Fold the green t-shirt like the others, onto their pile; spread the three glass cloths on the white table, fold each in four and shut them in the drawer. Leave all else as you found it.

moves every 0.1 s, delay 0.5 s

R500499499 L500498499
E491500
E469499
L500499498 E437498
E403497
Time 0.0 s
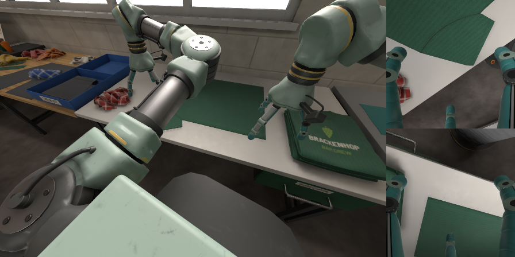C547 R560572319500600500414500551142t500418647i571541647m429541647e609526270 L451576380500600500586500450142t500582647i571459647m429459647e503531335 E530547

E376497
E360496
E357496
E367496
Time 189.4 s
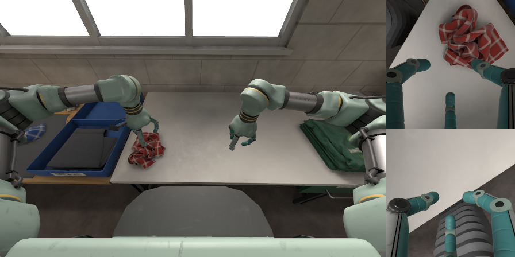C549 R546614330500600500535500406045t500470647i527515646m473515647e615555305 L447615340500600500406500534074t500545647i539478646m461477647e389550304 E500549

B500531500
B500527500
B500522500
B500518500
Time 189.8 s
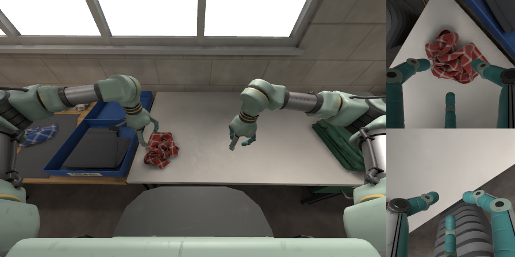C549 R546614330500600500535500406045t500470647i527515646m473515647e615555305 L447615340500600500406500534074t500545647i539478646m461477647e389550304 E500549

B500514500
B500509500
B500504500
hold
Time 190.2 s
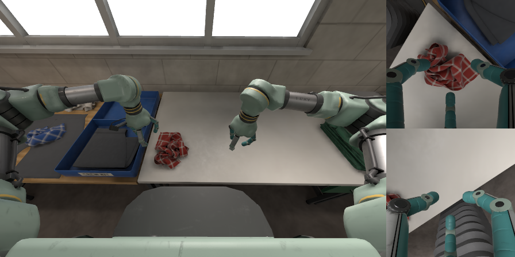C549 R546614330500600500535500406045t500470647i527515646m473515647e614555305 L447615340500600500406500534074t500545647i539478646m461477647e388550304 E500549

hold
hold
hold
hold
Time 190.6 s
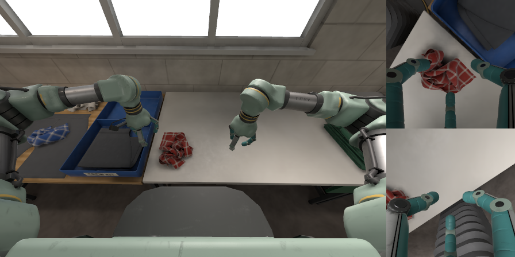C549 R547614330500600500535500406045t500470647i527515646m473515647e613555305 L447615340500600500406500534074t500545647i539478646m461477647e387550304 E500549

Rt500496500i503502500m497502500 L501500503500497500500t500495500i496502500m504503500
R500497499 L503502507500493500500t500488500i490506500m510506500
R502496498500501500500 L506504513500487500500t500488500i490506500m510506500
L508506518500482500500t500488500i490506500m510506500
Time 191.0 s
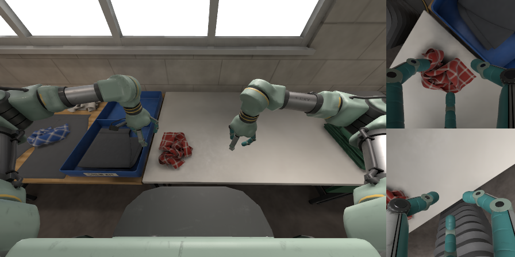C549 R546614330500600500535500406045t500470647i527515646m473515647e612555305 L446615340500600500406500534074t500545647i539478646m461477647e386550304 E500549

R502495498500502500500 L509507521500479500500t500495500i492505500m504503500
R502495498 L510508522501478500500t500495500i496502500m504503500
R502494499500502500500 L509508521501478500500t500499500i499500500m501501500
R502495498 L509508520501478500500t500491497i491505496m511506496
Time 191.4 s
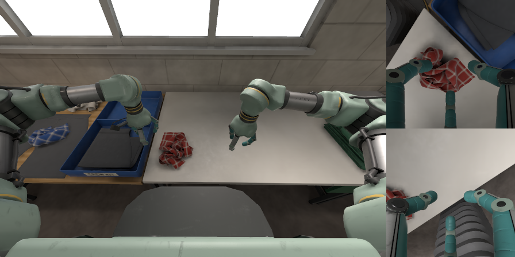C549 R546614330500600500535500406051t500467647i529517646m471517647e612555305 L447615341500600500405500530060t500537647i533481646m467481647e387550304 E500549

R501495498500502500500 L508508520500478500500t500499500i498501500m503501500
R501495498 L508508519500478500500t500493498i491505497m509505497
R501494499500502500500 L508508519500478500500t500503502i503499502m497498502
R502494499 L507508518501478500500t500503501
